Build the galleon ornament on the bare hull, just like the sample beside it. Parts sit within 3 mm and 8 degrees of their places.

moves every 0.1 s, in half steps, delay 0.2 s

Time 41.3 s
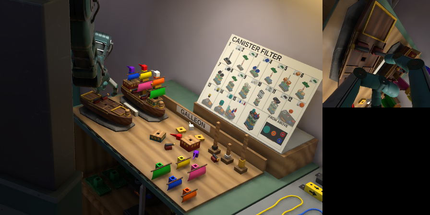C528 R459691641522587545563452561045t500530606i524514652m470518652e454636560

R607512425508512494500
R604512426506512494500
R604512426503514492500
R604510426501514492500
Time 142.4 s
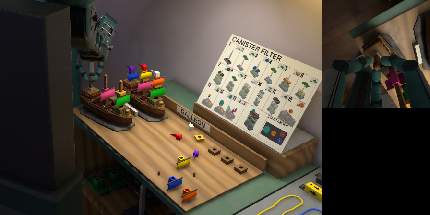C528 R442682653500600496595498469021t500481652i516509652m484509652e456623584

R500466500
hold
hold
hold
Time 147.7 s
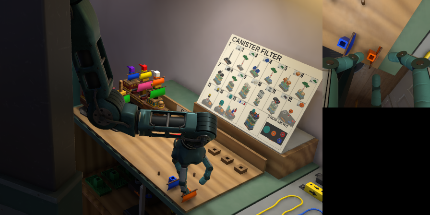C528 R536702518513599503561494421055t500464652i531518652m469518652e474637510

hold
R500520500
R500540500
R500550500
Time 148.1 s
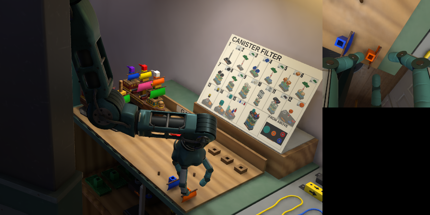C528 R536702518514599502561493421055t500464652i531518652m469518652e474637510

R500544500
R500526500
R500510500
hold
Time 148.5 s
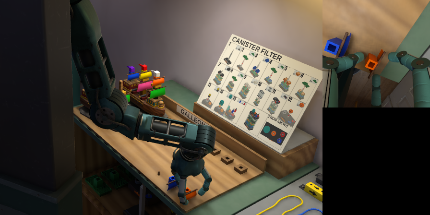C528 R536712518514599502561493421055t500464652i531518652m469518652e475636510

hold
Rt500502500i498499500m502499500
R500500500499500502500t500504500i497498500m504498500
hold
Rt500504500i497498500m504498500
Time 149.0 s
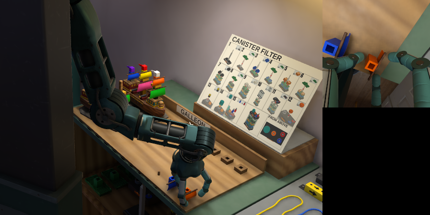C528 R536712518514599502561493421053t500465652i530517652m470517652e476636510

Rt500504500i497498500m504498500
Ri497498500m504498500
Rt500504500i497498500m504498500
Rt500504500i497498500m504498500
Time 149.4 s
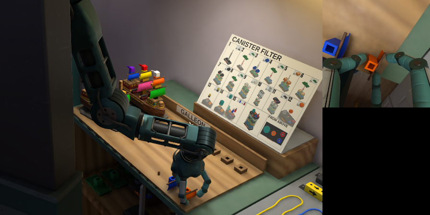C528 R536712518513599502561493421042t500471652i526515652m475514652e476636510

Ri497498501m504498500
Rt500501501i497498501m504498500
Rt500498500i496498500m501500500
Ri495497500
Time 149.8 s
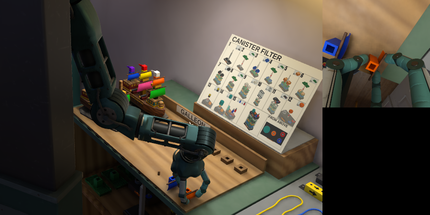C528 R536712518513599502561493421036t500473652i523513652m478513653e476636510

Rt500499500i495497500
Ri495497500
Ri499499500m501500500
Rt500504499i496498498m505497498
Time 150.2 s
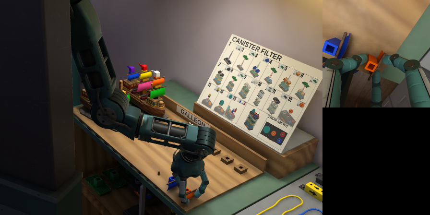C528 R536712518513599502561493421033t500471653i518511653m479512653e476636510

Rt500508497i492495495m509495496
Rt500507497i493496496
R500496500t500508498i493496497m506496498
R499476502t500508498m504497499
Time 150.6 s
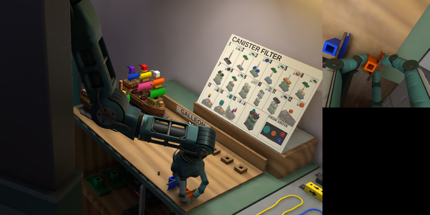C528 R536712518513599502561493421029t500472652i517510652m482510651e476636510

R495452507i494496497
R482436534t500509497i494495498
R465432564500496500500i494495497m504496498
R448440588500494500500t500510496i493494496m506496497
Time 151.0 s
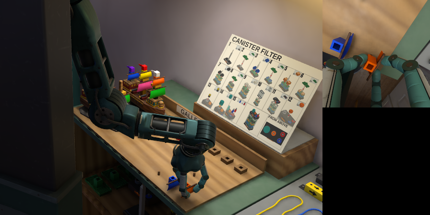C528 R535704521513599502561493421028t500472653i516509652m483510651e473637511

R442450599500494500500t500511496i492493496m506495497
R440454604500496500500i492493496m506495497
R442454605500494500500t500510496i493493496m505495497
R442456605502494501500i493493496m505495497
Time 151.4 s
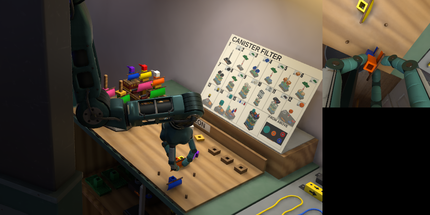C528 R526694537514599502563493423027t500472653i516509652m483510651e465639513

R443456603502494501500i493493496m505495498
R441456602502494501500i494493496m504495498
R440454604502494501500i494492496m504495498
R442456605i494492496m504495497
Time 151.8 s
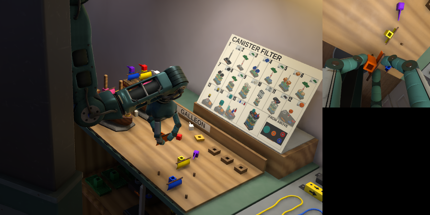C528 R512684561514599502567492426027t500472652i515509652m484509651e459639516

R442456605502496501500i494492496m504494497
R442454605502494501500i494492496m504494498
R444454606502494501500t500511496i495492496m503495498
R444454606502494501500i495492496m503495498
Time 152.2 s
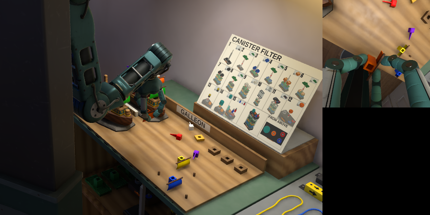C528 R500674582514599503569492428026t500472652i515509652m484509651e462638522

R442456605501494503500i495492496m503495498
R442456605502494501500i495491496m503495498
R443454603502494501500i495491496m502494498
R442456600502494501500i495491497m502494499
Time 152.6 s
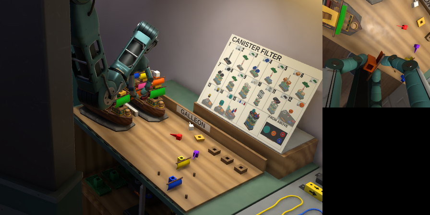C528 R490666601513599503572493431027t500472652i515509652m484509651e465636533

R446464594i496491497m502494499
R461490569500496500500i496491497m502494499
R477514541i495491496m502494498
R492518516502498501500i495491497m502494498
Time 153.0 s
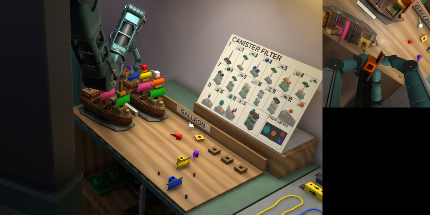C528 R478658621513599504574493433027t500472652i516509652m484509652e465630549

Ri495491497m502494498
Ri495491497m501494498
Ri495491496m501494498
R500502500i495492496m501494498
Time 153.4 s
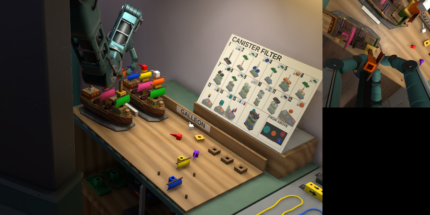C528 R477661624513599504575493434027t500472652i515509652m484509652e464629552

R503512499502498507500i495492496m501493498
R505522498504498512500i496492496m501493498
R505524498i496492497m501494499
R503524499501498503500i495492497m501494499
